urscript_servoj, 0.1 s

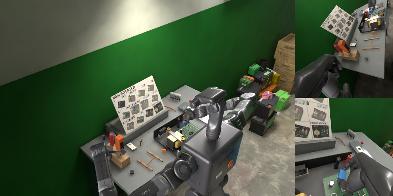R joints 56 80 -78 129 29 -68 117, 408 -347 114, 25 24 -94, 70 -72 0, 12, tips 15 28 124, 15 65 125, 7 45 63, -10 43 56, -22 42 51. L joints 127 90 -115 118 107 -65 -18, 365 341 273, 0 0 -100, -70 71 0, 27, tips 16 -18 107, 16 -76 107, 6 -43 74, -10 -40 66, -21 -39 60. Torso joints 364. Base. Camera -477 882 1375, 59 -57 -57, -70 -71 -1
servoj([0.9786, 1.4002, -1.3644, 2.2529, 0.4994, -1.1850, 2.0370]) # right
rq_move(223) # right
set_thumb([0.015, 0.028, 0.124]) # right
set_index([0.015, 0.065, 0.125]) # right
set_middle([0.007, 0.045, 0.063]) # right
set_ring([-0.010, 0.043, 0.056]) # right
set_little([-0.022, 0.042, 0.051]) # right
servoj([2.2215, 1.5632, -2.0061, 2.0517, 1.8715, -1.1382, -0.3179]) # left
rq_move(184) # left
set_thumb([0.016, -0.018, 0.107]) # left
set_index([0.016, -0.076, 0.107]) # left
set_middle([0.006, -0.043, 0.074]) # left
set_ring([-0.010, -0.040, 0.066]) # left
set_little([-0.021, -0.039, 0.060]) # left
set_torso([0.364])
set_base([0.000, 0.000, 0.0000])

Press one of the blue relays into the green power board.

servoj([0.9344, 1.5129, -1.3895, 2.2650, 0.4807, -0.9642, 1.9234]) # right
rq_move(255) # right
set_thumb([0.016, 0.049, 0.117]) # right
set_index([0.018, 0.045, 0.119]) # right
set_middle([0.007, 0.044, 0.063]) # right
set_little([-0.022, 0.042, 0.050]) # right
set_index([0.017, -0.077, 0.107]) # left
set_middle([0.006, -0.044, 0.073]) # left
set_base([0.000, 0.000, -0.0003])
